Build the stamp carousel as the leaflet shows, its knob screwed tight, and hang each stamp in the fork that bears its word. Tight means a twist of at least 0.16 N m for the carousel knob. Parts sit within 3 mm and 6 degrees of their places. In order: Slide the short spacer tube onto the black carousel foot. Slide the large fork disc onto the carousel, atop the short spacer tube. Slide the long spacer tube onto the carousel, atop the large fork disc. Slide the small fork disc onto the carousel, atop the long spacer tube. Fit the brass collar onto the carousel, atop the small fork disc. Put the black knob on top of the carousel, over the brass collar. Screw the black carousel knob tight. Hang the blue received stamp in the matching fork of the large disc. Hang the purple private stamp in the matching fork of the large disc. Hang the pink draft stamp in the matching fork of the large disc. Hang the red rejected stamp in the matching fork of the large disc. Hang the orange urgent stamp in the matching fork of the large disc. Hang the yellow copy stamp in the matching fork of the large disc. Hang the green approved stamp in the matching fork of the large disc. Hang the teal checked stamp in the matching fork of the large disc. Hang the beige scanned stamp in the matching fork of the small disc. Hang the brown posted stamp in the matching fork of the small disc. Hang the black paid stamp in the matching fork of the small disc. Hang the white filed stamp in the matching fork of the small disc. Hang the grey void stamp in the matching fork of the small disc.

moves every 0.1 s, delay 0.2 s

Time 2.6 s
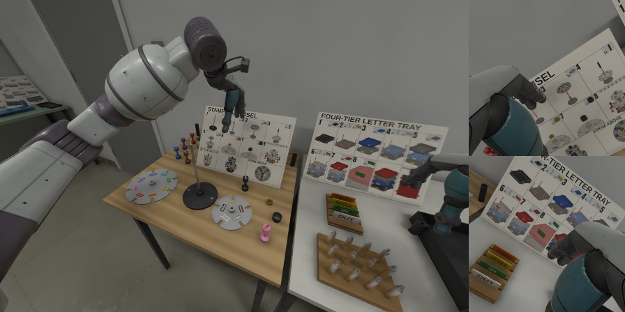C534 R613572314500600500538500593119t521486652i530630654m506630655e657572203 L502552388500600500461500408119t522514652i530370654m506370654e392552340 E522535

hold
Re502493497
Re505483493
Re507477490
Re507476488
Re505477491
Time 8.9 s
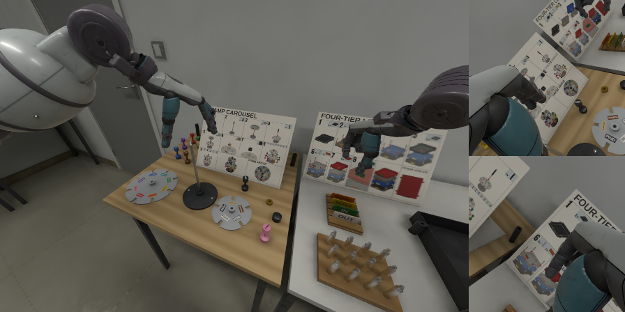C534 R594571357502600501505499600040t521513653i522591655m509554593e654510229 L469549352500600501418501443119t522514652i530370654m506370654e351544308 E522535

R483508541502491500500t500502500i500497500 L466507462498517499500
R485512542501492499500t501508499i502488498m500500497 L467510463498517499500
R486514542501492498500t500501500i500499500m499500500e480506538 L468512466498515500500e482465436
R488517542501492497500t500504500i499504500m500500501e479506537 L473512471498513500500e488476448
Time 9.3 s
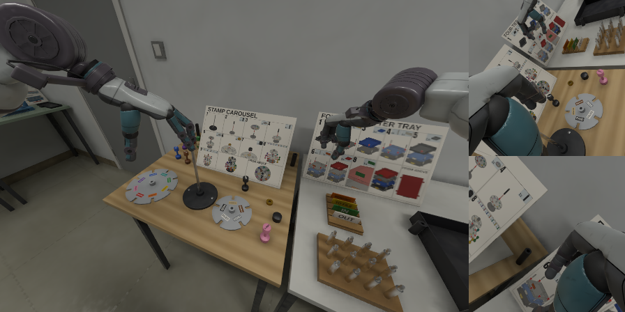C534 R586574375503600503491497600029t521522653i522588655m509554593e647510246 L454551336500600501406500466119t522514652i530370654m506370654e335529279 E522535

R490520542501493496500i499506501e478509536 L478510477499510499500e493486459
R492522542501494495500e476511536 L485508484499507499500
R493523540501494494500 L491506490499505500500
R495520535501495494500 L496503496
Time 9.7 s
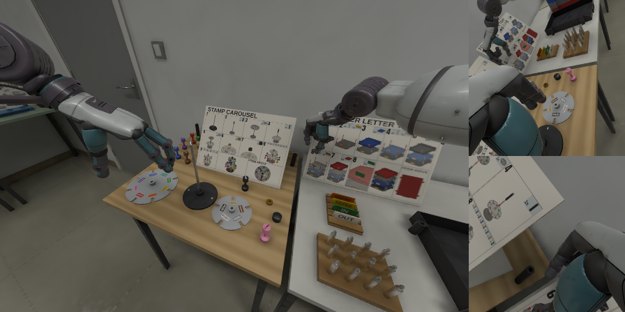C534 R580581394507600503479499598025t521526653i522589655m509554593e637514263 L443556324500600501401500484119t522514652i530370654m506370654e329517256 E522535

R497519528501496494500
R499513520501497495500 L499500500
R500508512
R501503505
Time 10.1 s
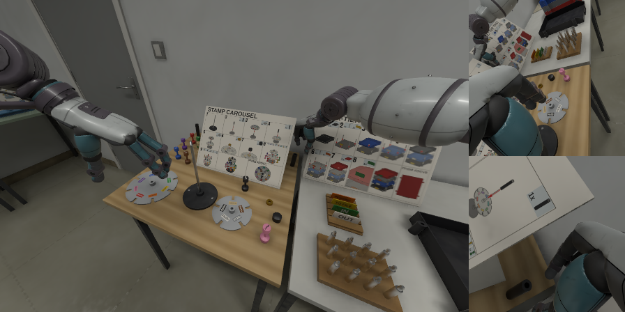C534 R578590408514599504472501596025t521527653i522589655m509554593e627520277 L442557322500600500401500487119t522514652i530370654m506370654e328517252 E522535

R500501501501500499500
hold
hold
R498505501
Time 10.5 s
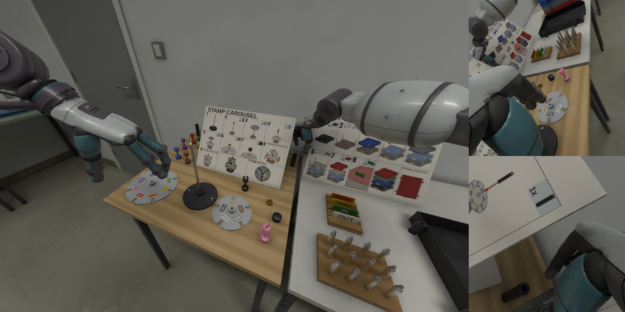C534 R578592410516599505471500596025t521527653i522589655m509554593e624521280 L441557322500600500401500487119t522514652i530370654m506370654e328516252 E522535

R495511501e498503502
R493517501e497504503
R493520501e496506505
R494521500
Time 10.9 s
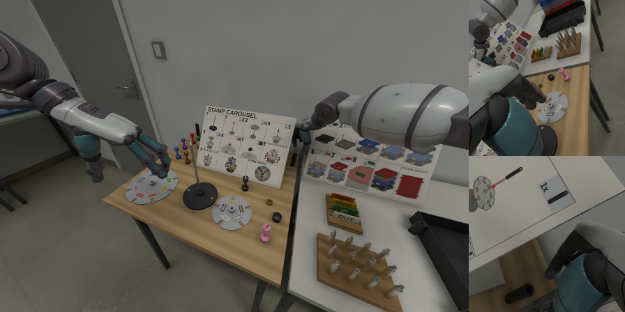C534 R577595410516599505471500596025t521527653i522589655m509554593e624522280 L441557322500600500401500487119t522514652i530370654m506370654e328516252 E522535

R496519500t500502500i500498500
R498513500t500505500i500495500
R499508500t500508500i501492500
R499503500t500510500i501490500
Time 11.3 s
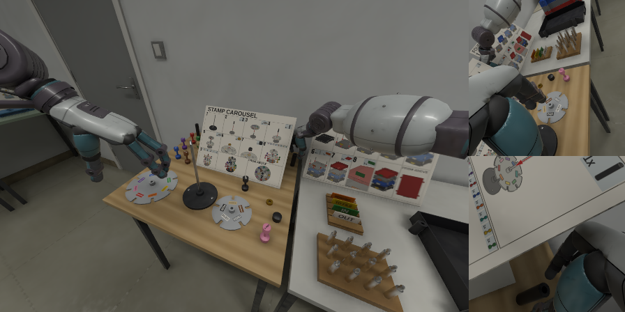C534 R574603410516599505471500596023t521528653i522588655m509554593e623525282 L441557322500600500401500487119t522514652i530370654m506370654e328516251 E522535

Rt500510500
Rt500504499i501494499m500500499
Rt500498500i500499500m499500500
Rt501507498i502490498m500500498
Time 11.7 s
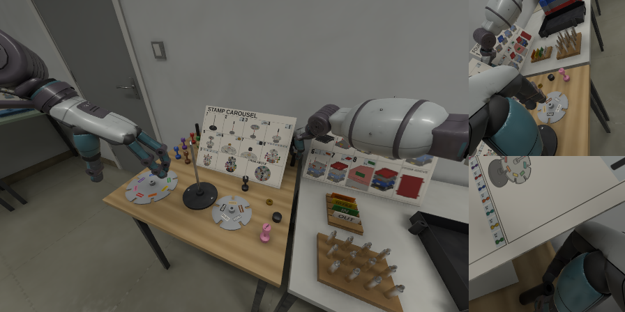C534 R574604410516599505471500596008t521538653i523579655m509554593e623526282 L441557322500600500401500487119t522514652i530370654m506370654e328516252 E522535

Rt502519494i503481494m500499496
R500499500t503526491i504476491
R501495498500501500500m500500496
R502488495500502500500t505525492i504477491m500500496
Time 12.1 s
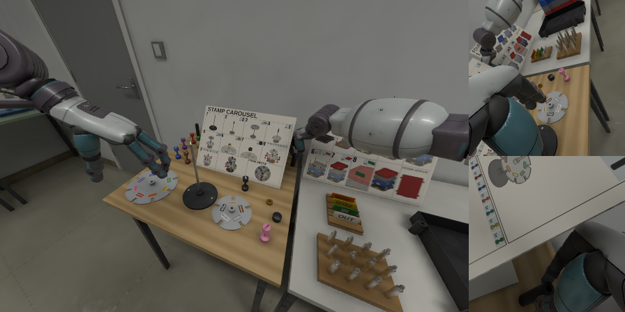C534 R574604410516599505471500596005t520539652i524575654m509554590e623526282 L441557322500600500401500487119t522514652i530370654m506370654e328516251 E522535

R504480488500506500500m500500496e507483491
R506473481500510500500m500500496e511477485
R508467473500513500500e515473480
R507464466499515500500t507523492i503478491m500500496e515470476
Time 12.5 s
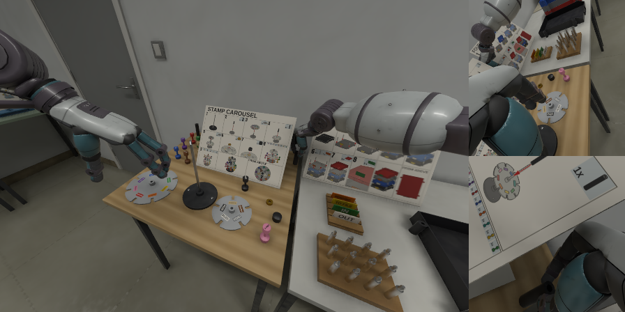C534 R575598407517599504478500597004t519540652i525575654m509554585e624522280 L441557322500600500401500487119t522514652i530370654m506370654e328516251 E522535

R504463463499516500500e512468477
R500464463499515500500e511471477
R493463465499512500500i503479492m500501498e507473481
R485465466499508500500e503475485
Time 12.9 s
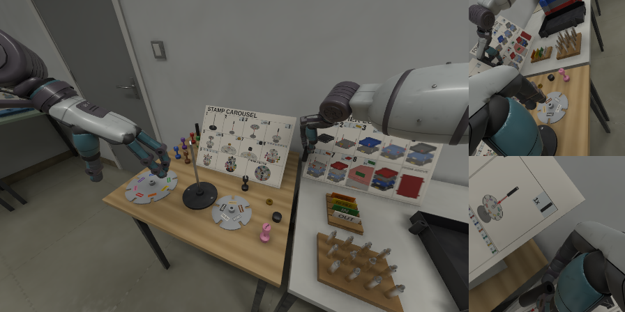C534 R578582392517599501500499600004t520540652i524575654m509554581e630510270 L441557322500600500401500487119t522514652i530370654m506370654e328517252 E522535

R474468471e498477491
R464471476498498500500e493480498
R456475483498492500500e489483504
R452479488499488500500e487485507
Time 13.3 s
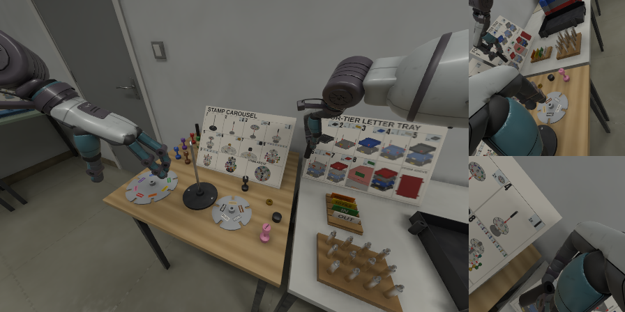C534 R570568378516599500509498600004t520540652i524575654m509555579e633500263 L441557322500600500401500487119t522514652i530370654m506370654e328516252 E522535

R450483492499486500500
R449485494499484500500
R449486496499483500500e485495514
R449487496500482500500e483493514
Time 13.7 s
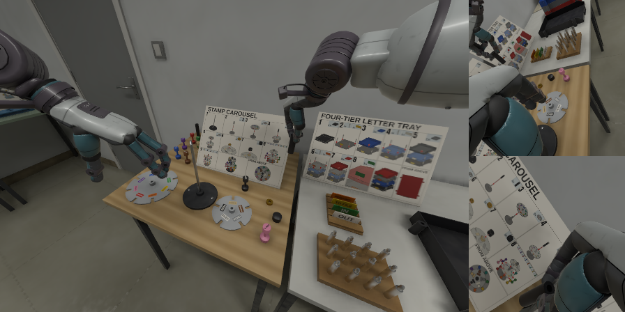C534 R549559373517599502491499600004t520540652i524575654m509555579e628493266 L441557322500600500401500487119t522514652i530370654m506370654e328516252 E522535

R450487496500482501500t508523492m500501500 L500500500
R452488494500482501500
R454488491500482501500e486498512
R455486489500482501500
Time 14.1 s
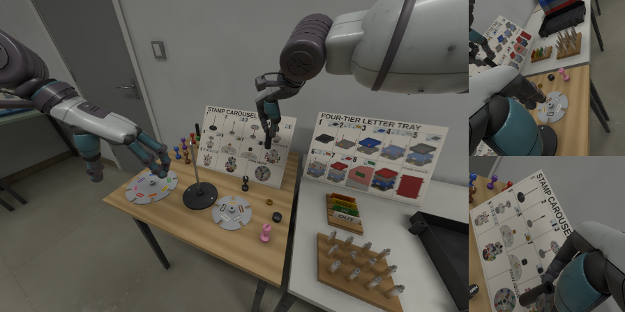C534 R527553371516598506465500594005t521540652i524575654m509556579e621491272 L442557322500600500401500487119t522514652i530370654m506370654e329516252 E522535

R455484487500482501500
R455484486499481500500
R454483487499481500500e482499514
R453483489500482501500e479498515
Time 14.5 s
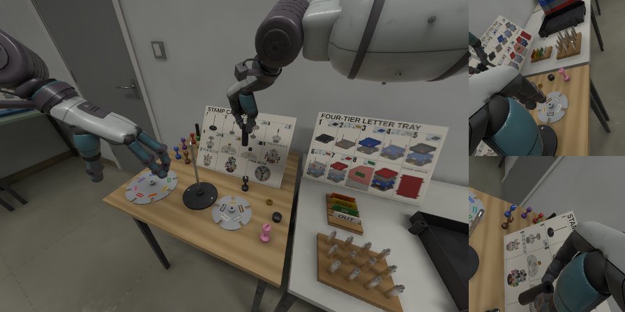C534 R507547366514598511440500580005t523540653i524575654m509556579e614490278 L442557322500600500401500487119t522514652i530370654m506370654e328516252 E522535

R452483491500482501500t504524492i504478492e477501517
R452484493500482501500e473504520
R454487496500483501500e471506521
R458491498500485501500e472508520
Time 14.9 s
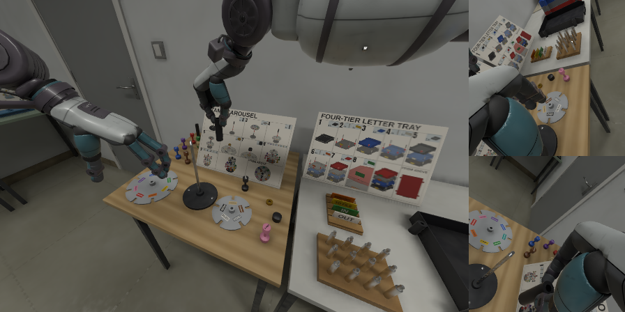C534 R486539362511598514420500561005t523540653i524575654m509556579e604490285 L442557322500600500401500487119t522514652i530370654m506370654e328516252 E522535

R465496499500488500500e476509517
R474501500500491500500e481508513
R485504500500495501500t505522492i503479492e490508508
R494504500500498501500e497504503
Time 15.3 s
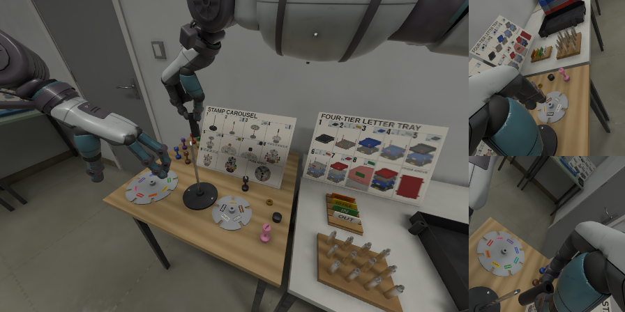C534 R469536360508598516410501543005t522540652i525575654m509556579e592493293 L442557322500600500401500487119t522514652i530370654m506370654e329517252 E522535

R499503500t505522493
hold
Rt505523492
hold
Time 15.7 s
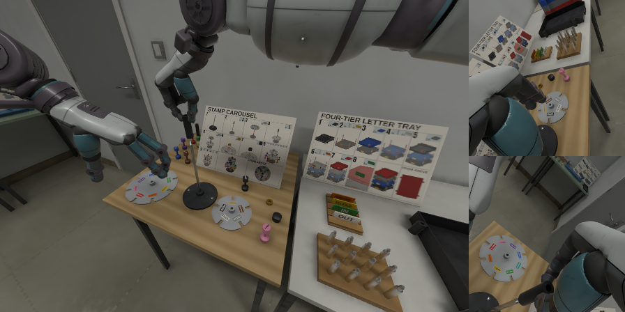C534 R466538361507599516408500540005t522540653i524575654m509556579e589494295 L441557322500600500401500487119t522514652i530370654m506370654e328516252 E522535

hold
R501502500500500501500
R501505500500500502500
R501506500500500502500
R500505500
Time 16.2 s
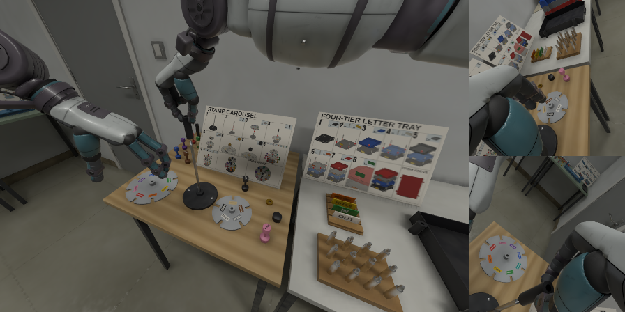C534 R466538361506599516408499540005t522540652i524575654m509556579e590495295 L442557322500600500401500487119t522514652i530370654m506370654e328516252 E522535

R500505500
R499505500
R500505500
R500505500
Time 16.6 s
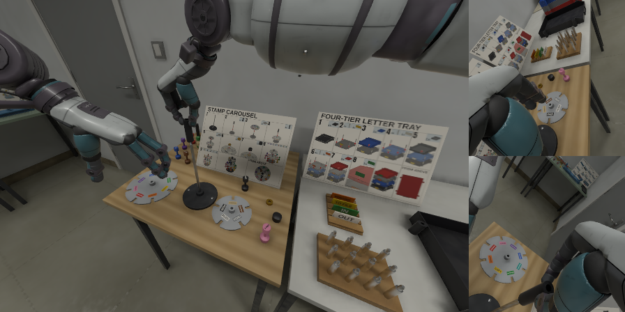C534 R466541361504599516408498540005t522540653i524575654m509556579e591497295 L442557322500600500401500487119t522514652i530370654m506370654e328516252 E522535

R500505500
R500505500
R500506500
R500506500
